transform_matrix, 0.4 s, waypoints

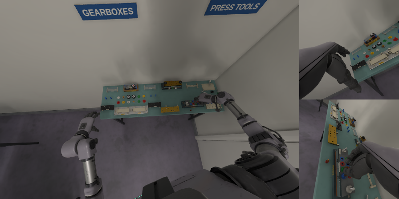R 344 -518 93, 5 2 -100, 73 68 5, 15, tips 15 32 124, 22 62 125, 5 62 125, -11 40 64, -27 38 58. L 436 276 231, 21 -9 -97, -94 24 -23, 96, tips 15 12 123, 26 -105 124, 5 -106 125, -16 -106 122, -40 -102 103. Base. Camera 212 -19 933, 34 -13 -93, -35 -94 0
right matrix: -0.684 0.727 0.054 0.344 0.729 0.685 0.016 -0.518 -0.026 0.050 -0.998 0.093; gripper: 0.015; thumb: 0.015 0.032 0.124; index: 0.022 0.062 0.125; middle: 0.005 0.062 0.125; ring: -0.011 0.040 0.064; little: -0.027 0.038 0.058
left matrix: -0.255 -0.944 0.210 0.436 -0.966 0.241 -0.091 0.276 0.035 -0.226 -0.974 0.231; gripper: 0.096; thumb: 0.015 0.012 0.123; index: 0.026 -0.105 0.124; middle: 0.005 -0.106 0.125; ring: -0.016 -0.106 0.122; little: -0.040 -0.102 0.103
base: 0.000 0.000 0.000

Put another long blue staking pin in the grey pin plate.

right matrix: -0.685 0.727 0.055 0.344 0.729 0.685 0.018 -0.518 -0.024 0.053 -0.998 0.107; thumb: 0.015 0.031 0.124; index: 0.021 0.061 0.125; middle: 0.005 0.061 0.125; ring: -0.011 0.041 0.066; little: -0.027 0.038 0.059
left matrix: -0.254 -0.944 0.210 0.435 -0.966 0.241 -0.090 0.276 0.034 -0.225 -0.974 0.231
